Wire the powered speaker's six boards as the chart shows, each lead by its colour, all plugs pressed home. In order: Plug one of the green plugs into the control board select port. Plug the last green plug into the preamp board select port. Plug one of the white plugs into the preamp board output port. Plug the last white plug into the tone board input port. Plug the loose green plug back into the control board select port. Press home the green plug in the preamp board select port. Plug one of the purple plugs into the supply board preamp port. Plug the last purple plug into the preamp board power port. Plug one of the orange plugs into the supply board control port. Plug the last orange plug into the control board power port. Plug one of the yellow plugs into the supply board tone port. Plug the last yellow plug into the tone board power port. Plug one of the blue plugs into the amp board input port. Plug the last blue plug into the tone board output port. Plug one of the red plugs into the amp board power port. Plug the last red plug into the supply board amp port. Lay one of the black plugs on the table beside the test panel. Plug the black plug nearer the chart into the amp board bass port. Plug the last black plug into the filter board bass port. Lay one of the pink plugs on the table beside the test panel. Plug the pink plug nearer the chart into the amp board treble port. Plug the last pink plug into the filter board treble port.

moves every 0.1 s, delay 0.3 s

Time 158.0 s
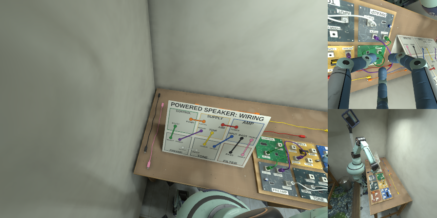C557 R651627283454589503422457546027t500478646i518511646m482511646e611524262

R487497561493490487500
R488498560495490485500
R489499561496491483500
R488502561497491483500
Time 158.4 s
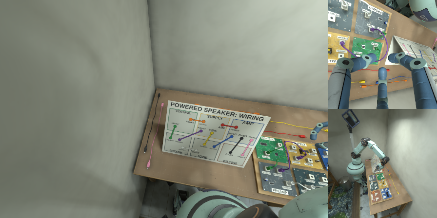C557 R646622306462590477413474541027t500478646i518511646m482511646e605528278

R487505560498490482500
R488509556499491482500
R489518548500492482500
R491530540502492481500
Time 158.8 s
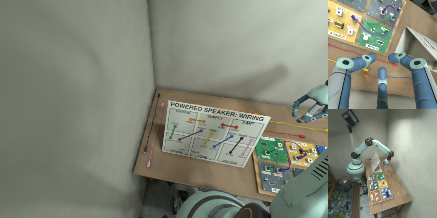C557 R642623333490594467404499528027t500478646i518511646m482511646e595533293

R493541532505492479500
R493548526508492478500
R493550523509492478500
R493553522509492479500
